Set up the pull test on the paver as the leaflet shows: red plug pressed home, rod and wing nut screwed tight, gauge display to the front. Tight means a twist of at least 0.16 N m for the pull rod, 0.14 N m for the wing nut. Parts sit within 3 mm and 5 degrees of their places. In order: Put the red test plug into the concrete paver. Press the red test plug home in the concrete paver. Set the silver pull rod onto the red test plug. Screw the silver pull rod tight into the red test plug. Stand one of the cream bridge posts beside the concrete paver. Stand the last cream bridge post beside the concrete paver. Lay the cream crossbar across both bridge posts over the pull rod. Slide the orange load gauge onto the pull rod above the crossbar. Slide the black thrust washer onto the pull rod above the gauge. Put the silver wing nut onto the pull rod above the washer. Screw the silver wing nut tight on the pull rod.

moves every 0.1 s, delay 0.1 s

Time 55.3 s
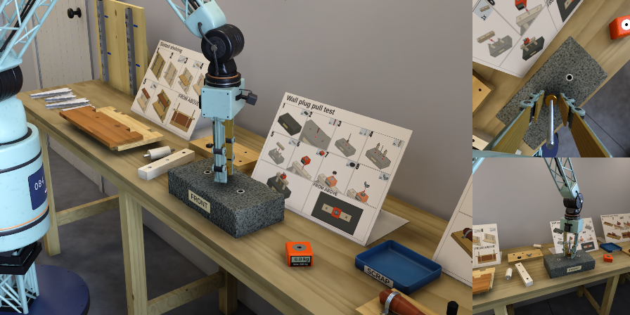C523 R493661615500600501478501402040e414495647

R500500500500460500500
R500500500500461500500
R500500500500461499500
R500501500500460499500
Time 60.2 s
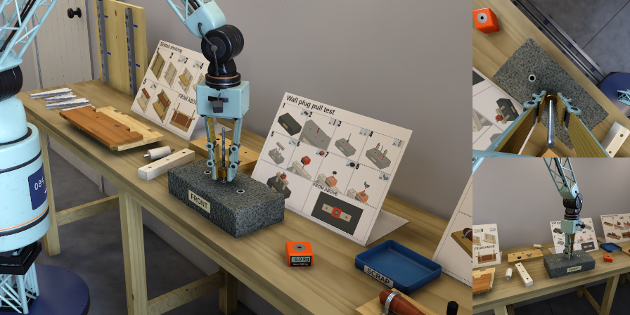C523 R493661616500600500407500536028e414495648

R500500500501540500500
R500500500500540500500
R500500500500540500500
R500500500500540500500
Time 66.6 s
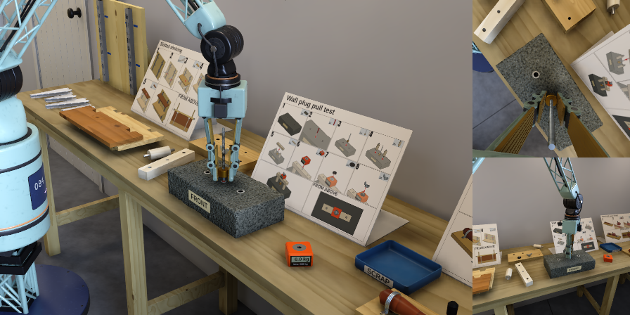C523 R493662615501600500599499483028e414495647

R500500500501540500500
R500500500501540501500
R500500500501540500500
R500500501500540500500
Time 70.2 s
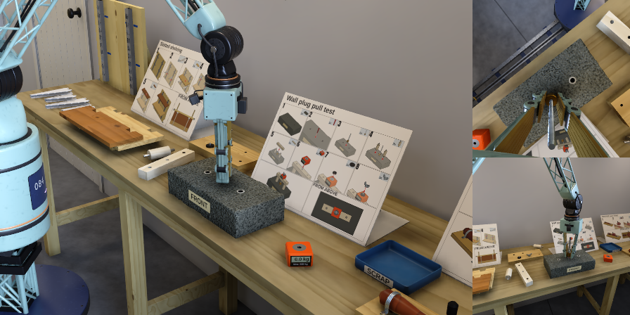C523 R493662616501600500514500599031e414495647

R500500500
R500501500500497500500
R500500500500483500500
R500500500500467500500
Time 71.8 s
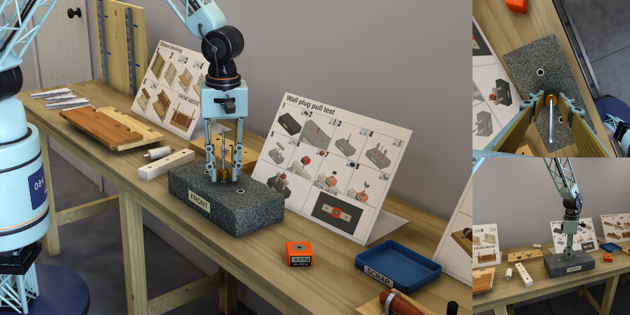C523 R493662616500600500402500482040e415495648

R500500500500459500500
R500500500500459500500
R500500500500460500500
R500500500500460500500
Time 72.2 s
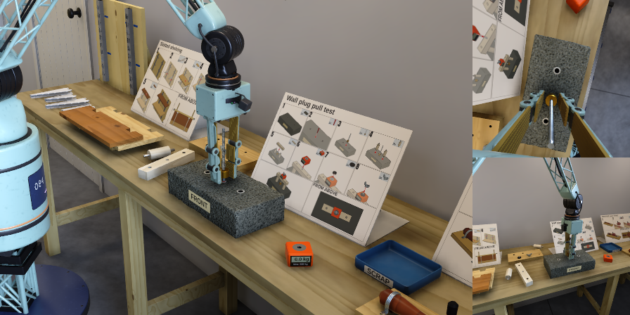C523 R493662616500600500430500428040e415495647

R500500500500459500500
R500500500500459500500
R500500500500459500500
R499500500500460500500
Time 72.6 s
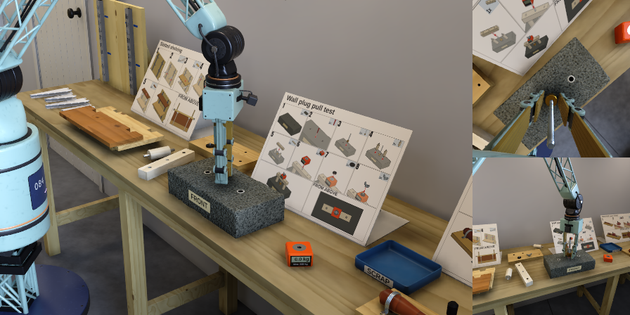C523 R494662616500600500485500401040e415495647

R500500500500459500500
R500500500500459500500
R500500500500459500500
R500500500500460499500
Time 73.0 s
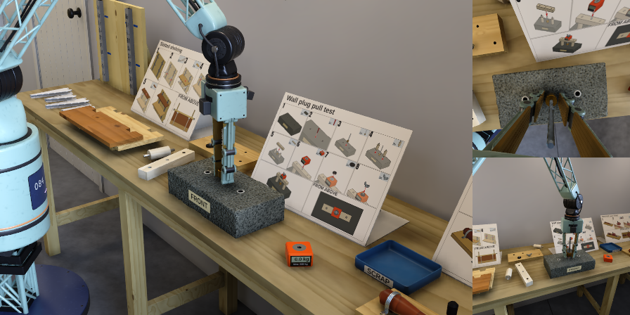C523 R493662616500600500546500411040e415495647

R500500500500459499500
R500500500500459500500
R500500500499459500500
R500500500499459500500
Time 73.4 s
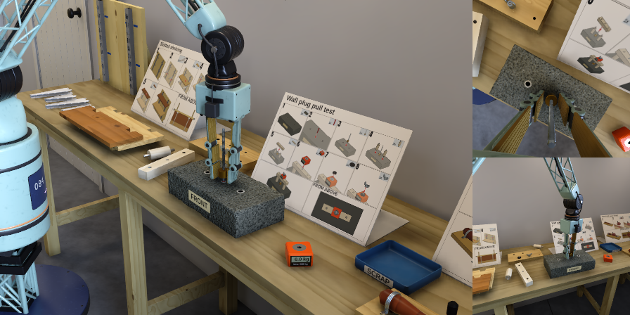C523 R494662616500600501589500454040e414495647

R500500500500459500500
R500500500500460500500
R500500500500460500500
R500500500500459500500
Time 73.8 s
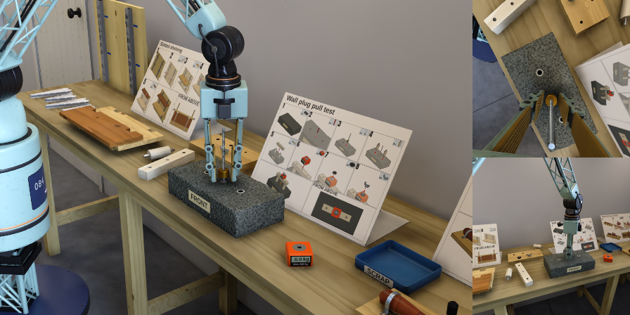C523 R493662616500600500599500515040e415495647

R500500500500459500500
R500500500500462500500
R500500500500476500500
hold
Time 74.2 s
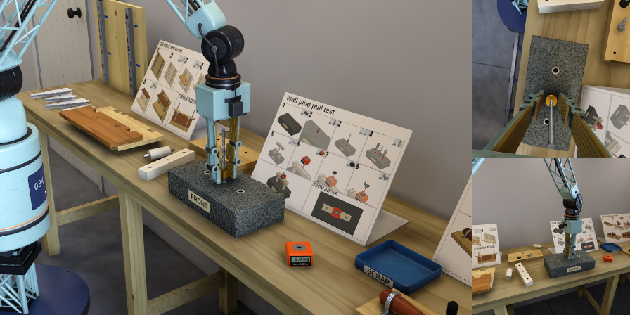C523 R493662616500600500574500568040e415495647

hold
R500500500500501500460
R500500500
hold
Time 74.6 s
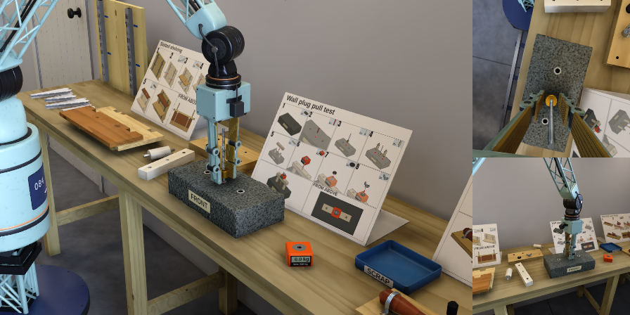C523 R493662616500600500573500568035e415495647

hold
R500500500500503500500
R500500500500517500500
R500500500500532500500
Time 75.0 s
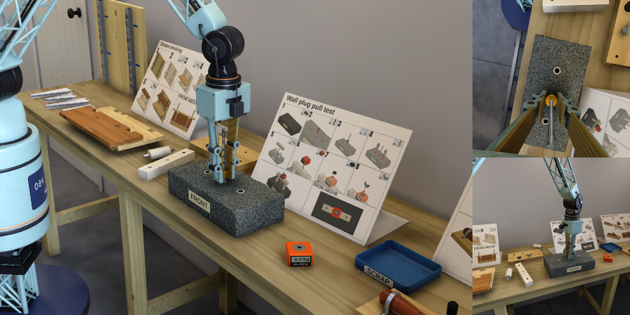C523 R493662616500600500577500564028e415495647

R500500500500539500500
R500500500500541500500
R500500500500541500500
R500500500500541500500
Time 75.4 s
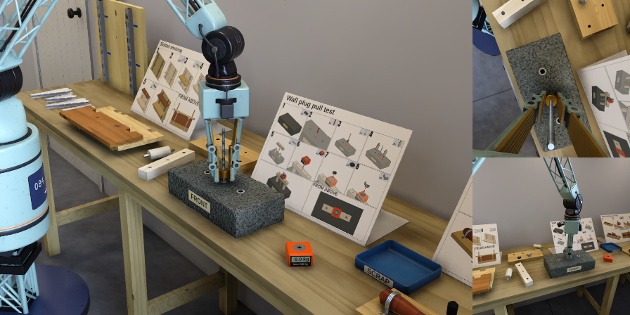C523 R493662616500600500599500510028e415495647

R500500500500540500500
R500500500500540500500
R500500500500541500500
R500500500500541500500
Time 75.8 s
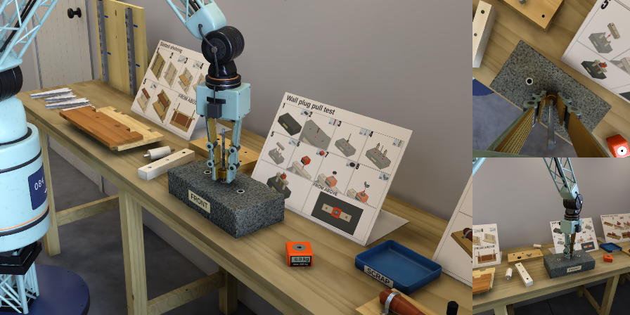C523 R493662616500600500587500451028e415495647

R500500500500541500500
R500500500500540500500
R500500500500540500500
R500500500500540500500
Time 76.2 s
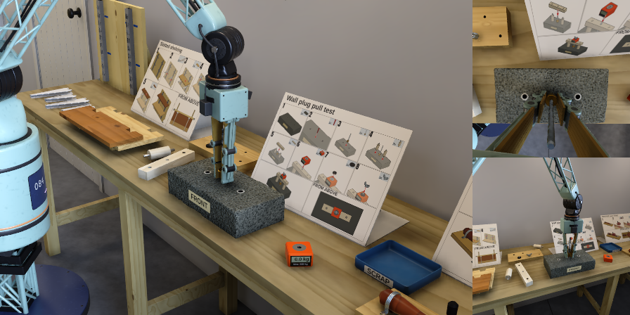C523 R493662616500600500543500410028e415495647

R500500500501541500500
R500500500501541500500
R500500500500540500500
R500500500500540500500
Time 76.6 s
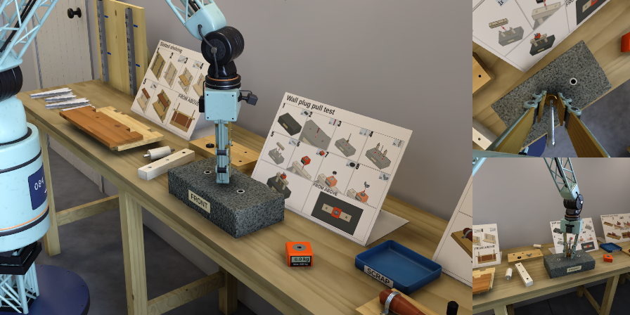C523 R493662616500600501482501402028e415496647

R500500500500540500500
R500500500500541500500
R500500500500541500500
R500500500500541500500
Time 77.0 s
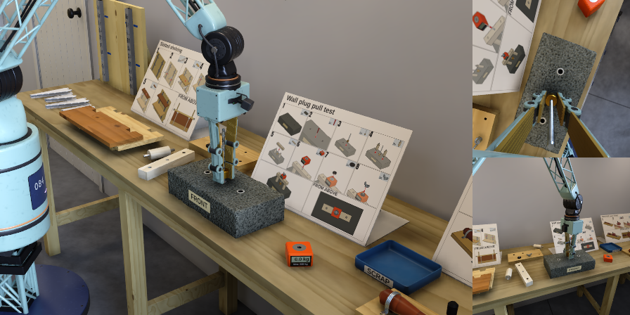C523 R493662616500600500423500436028e415495648

R500500500501540500500
R500500500501540500500
R500500500500541500500
R500500500500541500500
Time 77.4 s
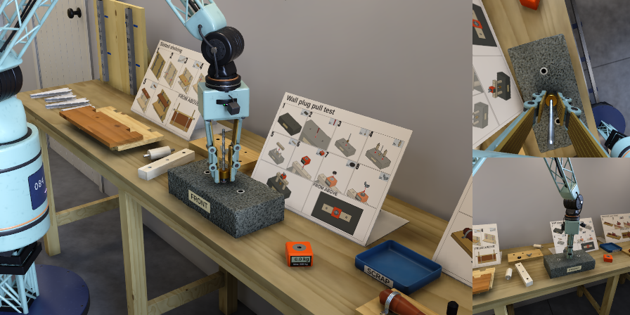C523 R493662616500600501401500484028e415496647

R500500500500540500500
R500500500501540500500
R500500500500540500500
R500500500500541500500
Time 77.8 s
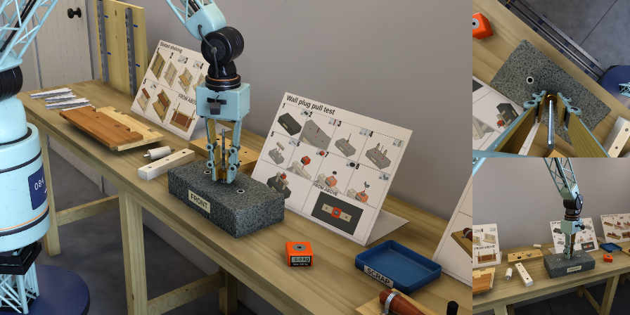C523 R493662616500600501410500544028e415496647

R500500500500541500500
R500500500501541500500
R500500500500540500500
R500500500500538500500
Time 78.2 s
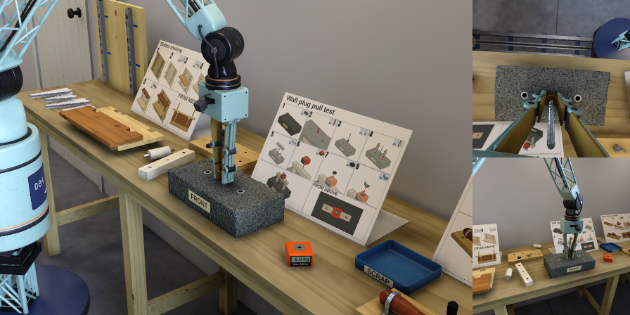C523 R493663616500600501452500588028e415496647

R500500500500525500500
hold
hold
hold
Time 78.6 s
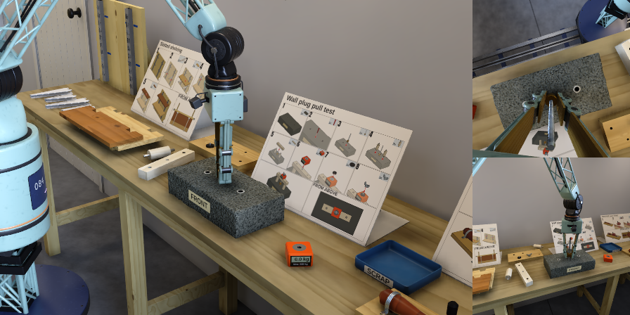C523 R493663616500600500479500598028e415496647

R500500500500501500516
hold
hold
hold
hold
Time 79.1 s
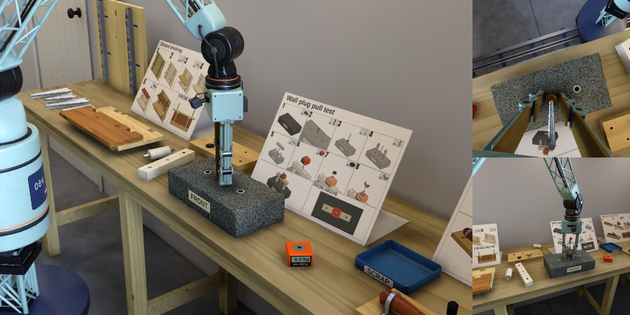C523 R493663616500600500479500598044e415496647

hold
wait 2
R500487500
R500474500
R499465500
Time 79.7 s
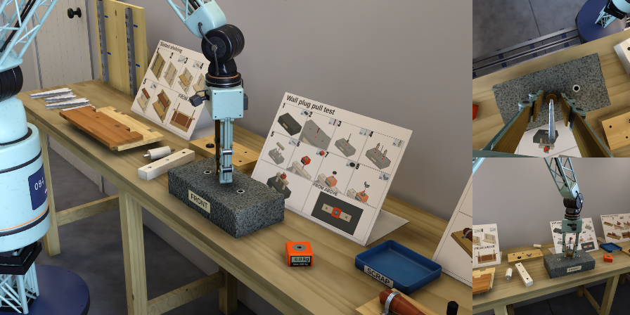C523 R494659615500600500480500598044e414495648

R500466500
R500465500
R500464500
R500463500500498501500
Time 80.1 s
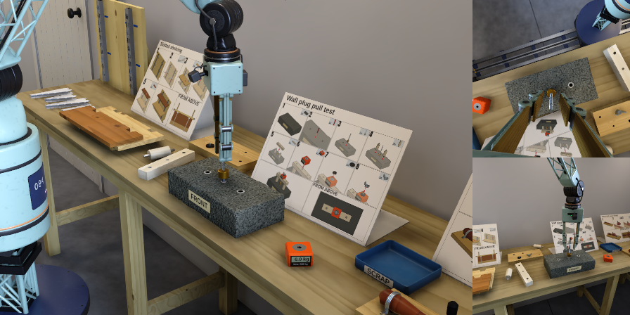C523 R493642615501600500479500598044e404487651

R499461502500495501514
R495457508500487500500
R490457516500477500500
R489469530500471501500
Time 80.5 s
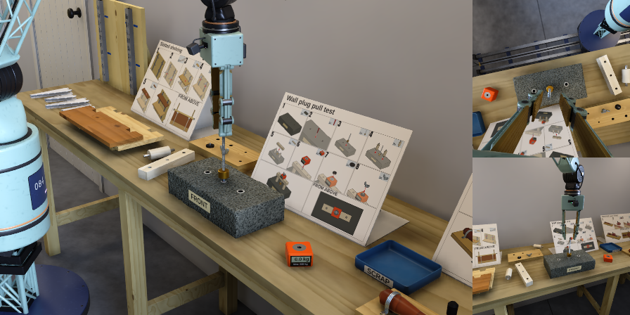C523 R492626618501600500466501594053e398482655

R492487542500469501500
R505498549501473502500
R519499550501480501500
R530502549501485501500
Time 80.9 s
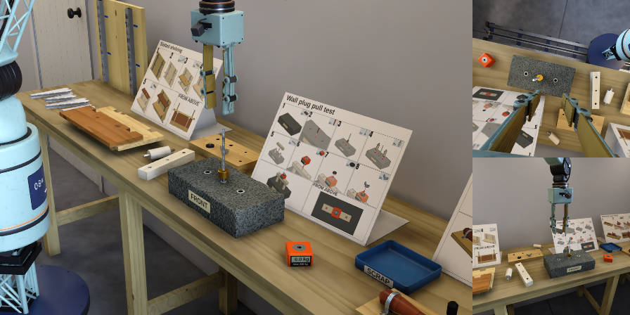C523 R491619636501600499430501572058e391477664

R532501547501487501500
R534501546501489500500
R535502545502490500500
R536501544502490500500
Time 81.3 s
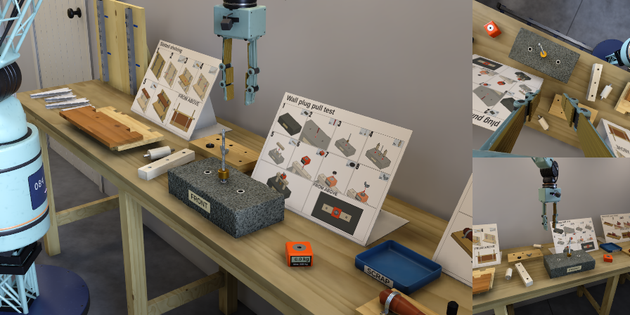C523 R506620656500600499418501558058e400481672

R537502544502491499500
R537505544501491499500
R536509543501490498500
R535518541501488499500
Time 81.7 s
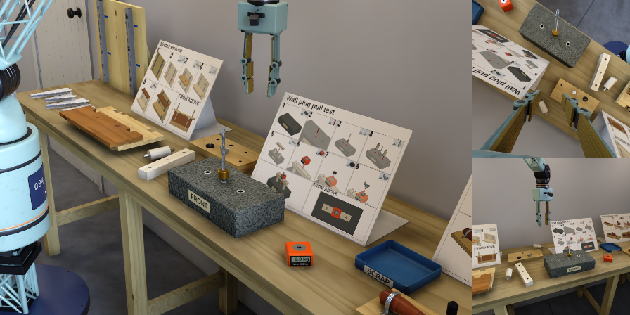C523 R521620675499600499411499545058e412488680

R533525537502487498500
R530536533502486498500
R524542528501485498500
R520549522501484498500
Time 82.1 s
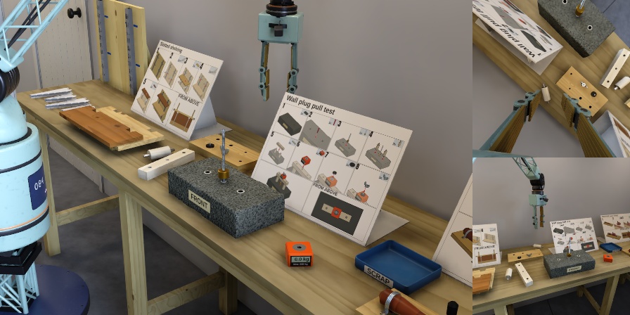C523 R534632690499600499403499526058e426499688

R515553516501484498500
R510555510501485498500
R506554507501486498500
R503545503501489498500
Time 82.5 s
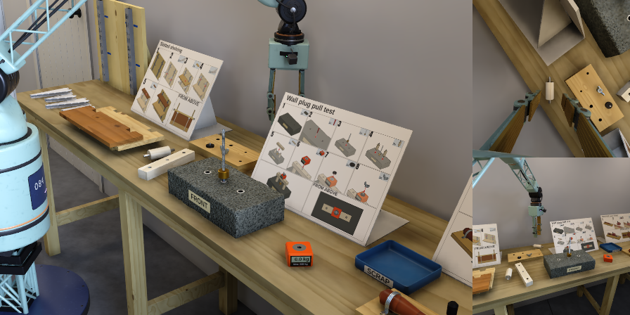C523 R540655696498600499400498503058e438510692

R501533501501492498500
R500518500
R500507499
hold
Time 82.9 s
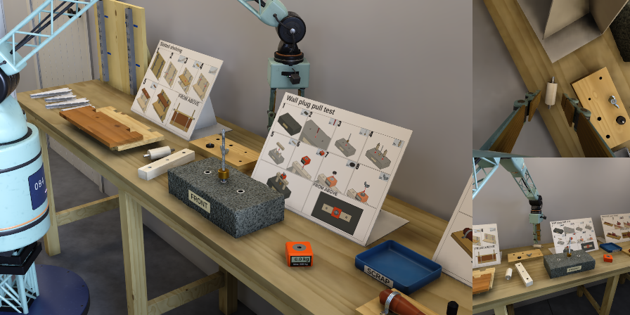C523 R541667697499600500400499493058e443517693

hold
hold
hold
R500510500500499500500
R500519500
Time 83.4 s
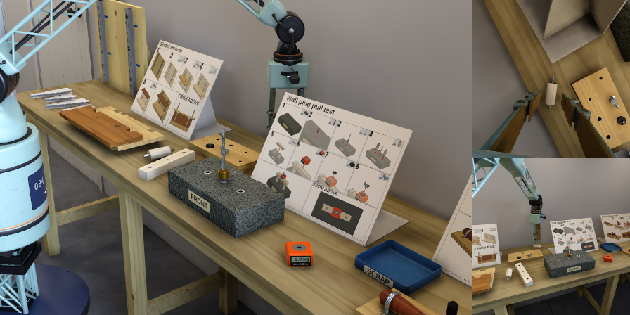C523 R541666697500600500400500493058e443516692

R500525501500499500500
R500523501
R500521500
R500517500
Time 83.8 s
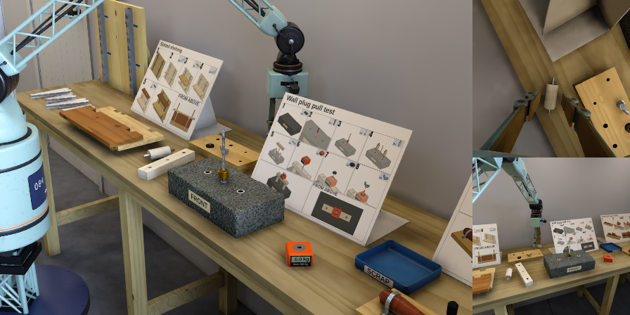C523 R541676697500600500400500492058e446521693

R500510500
R500507500
R500504500
hold
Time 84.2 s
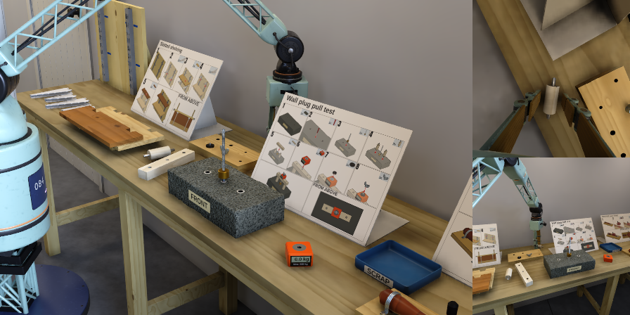C523 R541681697500600500400500492058e448523693

hold
R500500500500500500460
R500500500500500500460
R500500500500500500460
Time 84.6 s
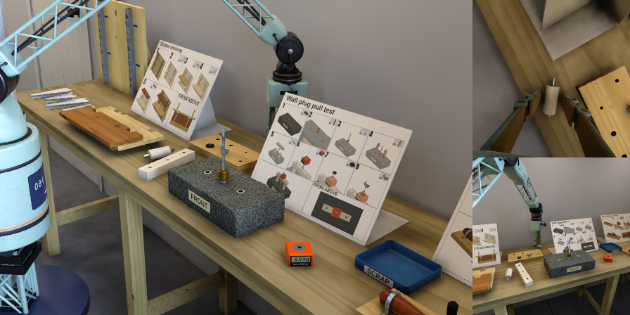C523 R541682697500600500400500492057e448523693

R500499500500500500460
R500500500500500500467
hold
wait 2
R500486500
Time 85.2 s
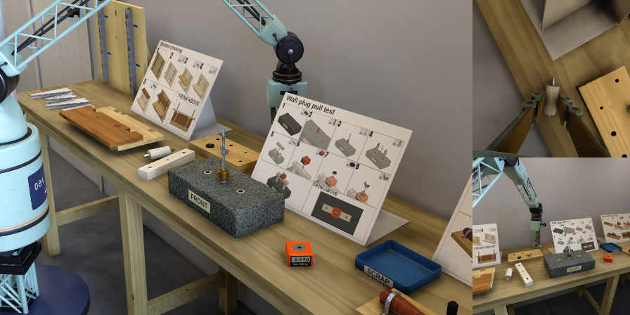C523 R541682697500600500400500492032e448523693

R499472499
R496457496501501500500
R493451493503502501500
R486450487505503502500
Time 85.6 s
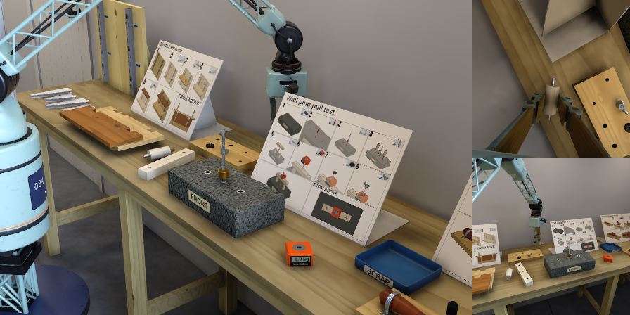C523 R540671697501600501400501492032e444517692

R479454480508504502500
R472463474511506502500
R467470468513507501500
R463480465514508501500
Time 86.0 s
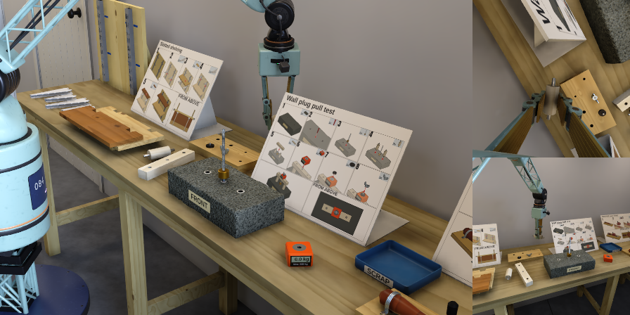C523 R532651689501599510400502499032e431504683

R461487462515508501500
R460493462515508501500
R460497461515509501500
R460499461516509500500
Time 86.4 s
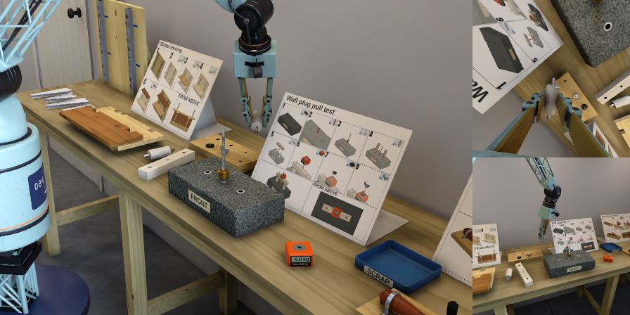C523 R515645674506595530401502511032e418493667

R460501461516509499500
R461500462517510498500
R462500463517510497500
R465501464518511496500
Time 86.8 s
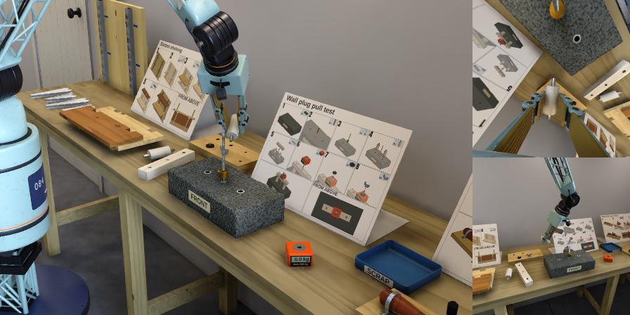C523 R496645656517583552404502529032e405490644

R468501466518511495500
R472501468519511494500
R477500471521513491500
R481500473522515489500
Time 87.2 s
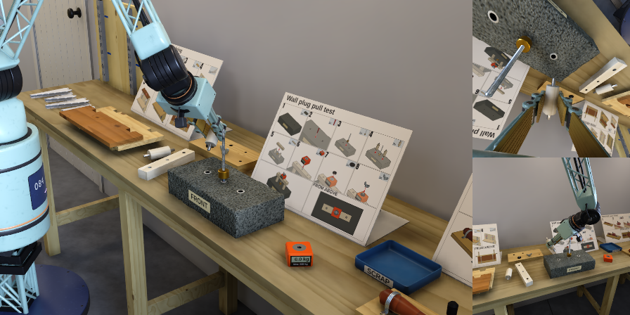C523 R484645643533567566410501544032e400492628

R488500478524516486500
R497500483525517483500
R503504487522516482500
R503508489518515483500
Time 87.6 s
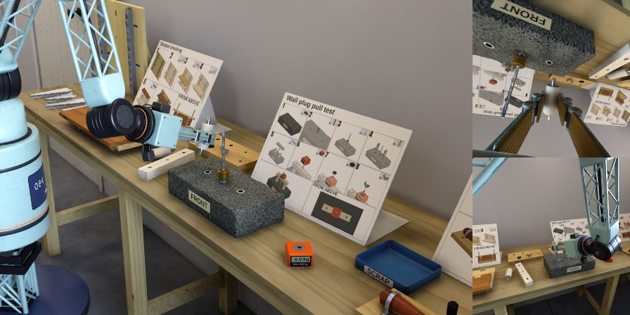C523 R479644633564530571426500567032e399510599

R503511492516514484500
R503516494513510487500
R502523497508506492500
R501519500504502496500
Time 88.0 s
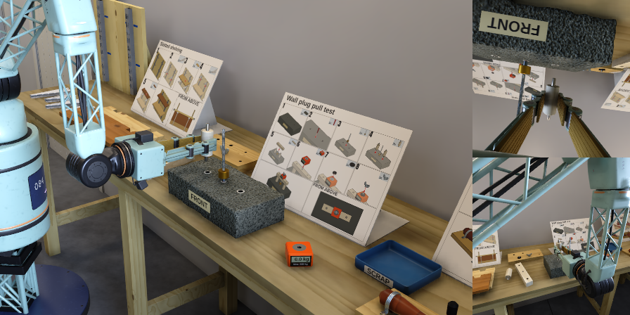C523 R480649629579504562438500579032e406527586

R500509501
hold
hold
R500504501
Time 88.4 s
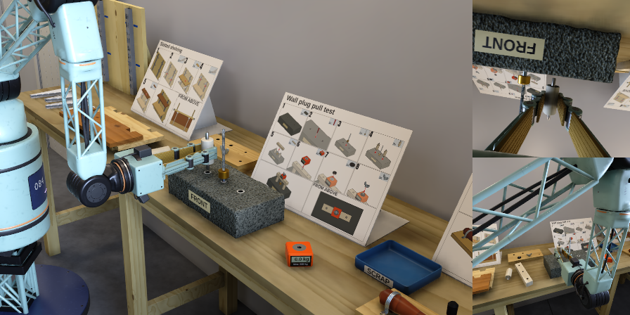C523 R480654629580499560440500580032e409536582

R500509500
R500512500
R500513500
R500513500
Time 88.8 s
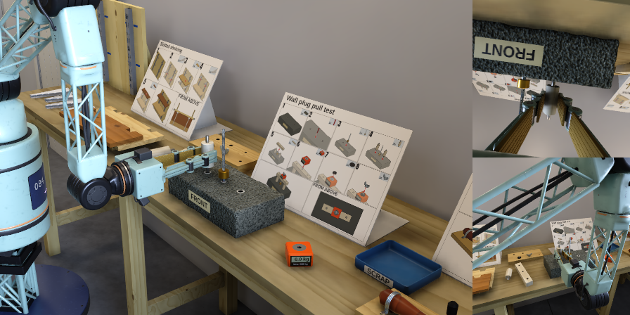C523 R480657629580499561439500580032e411539581

R500511500
R500506500499500501500
hold
hold
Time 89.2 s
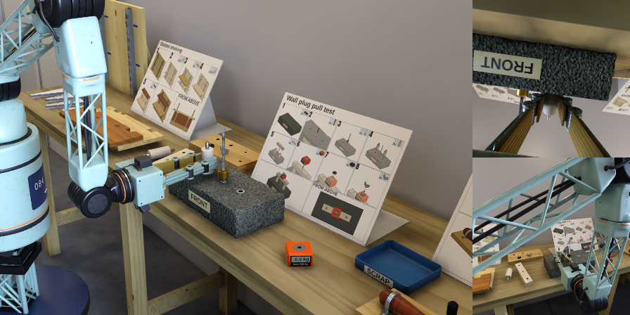C523 R480661629580500561439500580032e412543579

hold
R500502500500500500520
hold
hold
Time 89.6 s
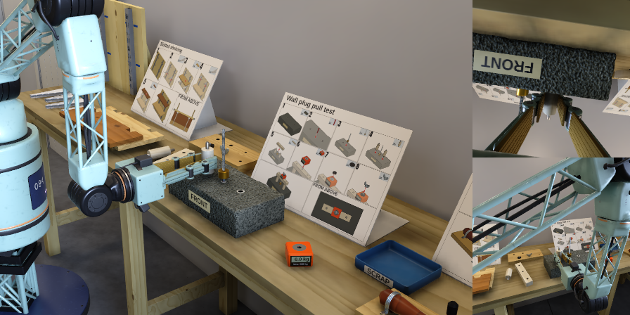C523 R480661629580500560440500580032e412543579

hold
hold
hold
hold
hold
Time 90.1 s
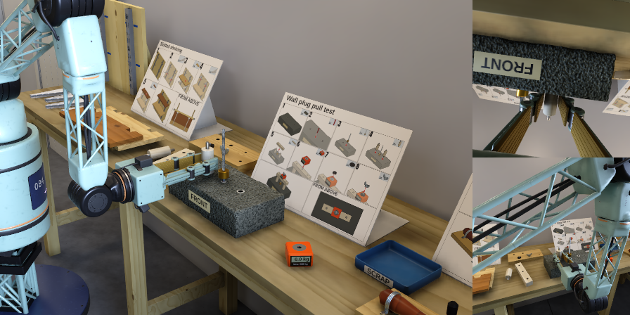C523 R480661629580500560440500580047e412543579

hold
hold
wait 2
R491497493500498500500
R482492486499496501500
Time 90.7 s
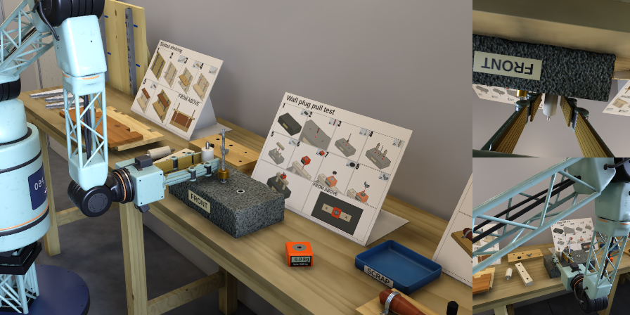C523 R479661628579500561439500579052e411543578

R480479485496489504500
R485466491493482507500
R489458498490475509500
R492456506487470510500
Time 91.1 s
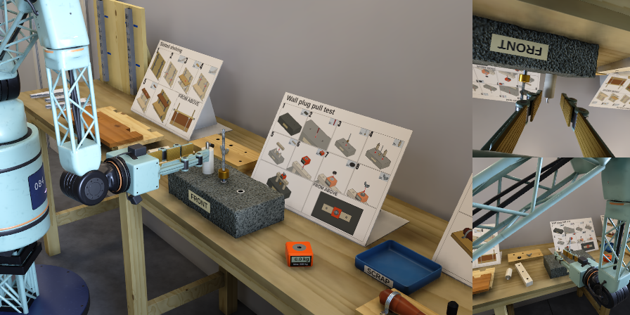C523 R472648624562512577422500563052e399525584

R493460516484467509500
R491466523483466507506
R488474528483466504500
R485480533483465502500
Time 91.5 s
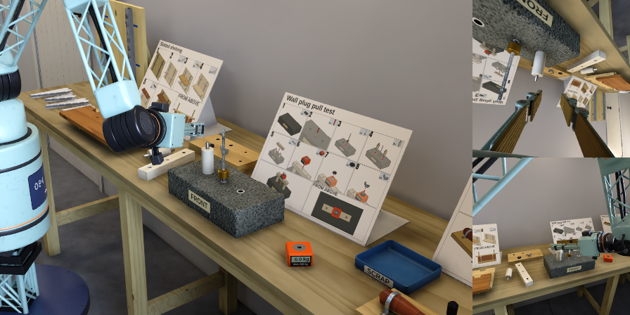C523 R468635631524535591403500525057e400510600

R483486537484466501500
R483490540484467499500
R482494541485468497500
R482498542486469496500
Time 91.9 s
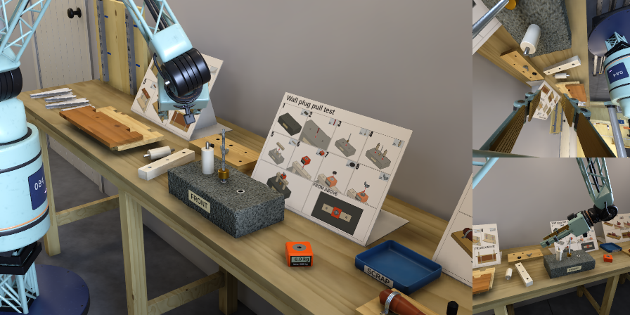C523 R461629647482557580403501477058e406499623

R482501541486471495500
R482501540487472494500
R482501539488472492500
R484504538489472491500
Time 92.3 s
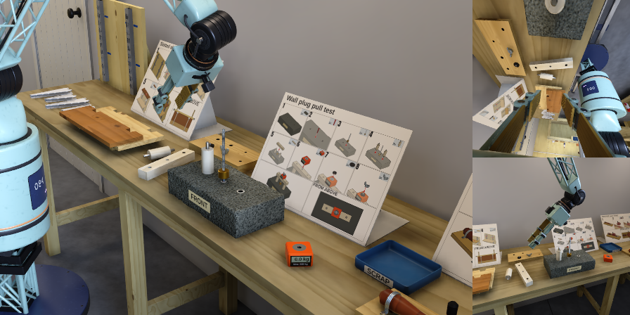C523 R454630664459573554421501439058e407490648

R484506538490473490500
R485509536491473488500
R485513534493471487500
R486517533494470485500
